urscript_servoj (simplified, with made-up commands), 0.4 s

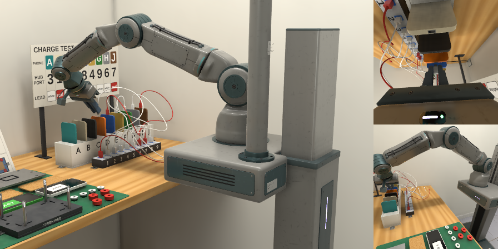R joints -11 62 -9 57 -36 70 -70, 739 -63 186, 3 -67 -75, 100 4 0, 11. Torso joints 588. Base. Camera -658 1197 503, 59 -78 -20, -79 -61 0
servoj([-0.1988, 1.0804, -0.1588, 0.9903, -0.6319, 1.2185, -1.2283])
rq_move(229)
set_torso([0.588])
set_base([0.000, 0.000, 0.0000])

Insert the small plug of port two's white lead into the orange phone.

servoj([-0.1961, 1.1056, -0.1600, 0.9790, -0.6337, 1.2057, -1.2196])
rq_move(254)
